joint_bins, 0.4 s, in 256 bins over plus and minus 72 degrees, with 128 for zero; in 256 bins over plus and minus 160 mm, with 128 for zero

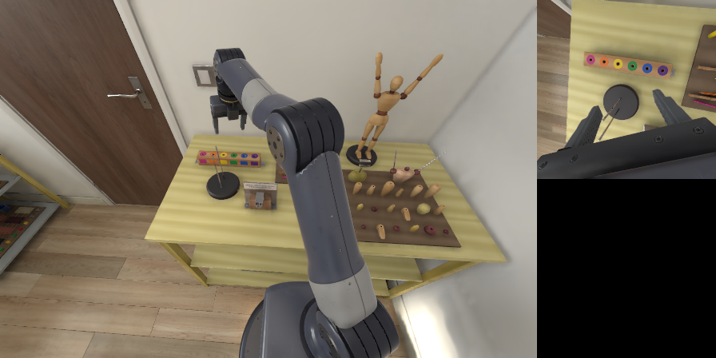R joints -30 46 40 4 80 5, 595 335 242, 16 18 -97, 43 -90 -10, 81. Torso joints 441. Base. Head 4 50. Camera 18 160 662, 64 4 -77, 7 -100 0

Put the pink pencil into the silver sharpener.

136 124 143 109 136 87 52 128 128 128 128 128 128
